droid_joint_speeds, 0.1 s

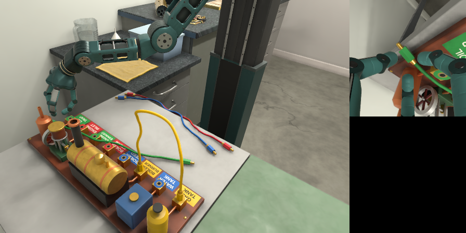R joints 32 31 57 -20 -40 -120, 592 -300 65, 43 5 -90, -28 96 -8, 33, tips 0 -25 152, 21 12 152, -21 12 152. Torso joints 833. Base. Camera 806 468 581, -59 -53 -61, -69 72 5

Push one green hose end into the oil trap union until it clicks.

[-0.05, 0.00, -0.01, -0.10, 0.02, 0.01, 0.78, 0.000, 0.000, 0.000, 0.000, 0.000, 0.000, 0.000, 0.000, 0.000, 0.000, 0.000, 0.000, 0.00]
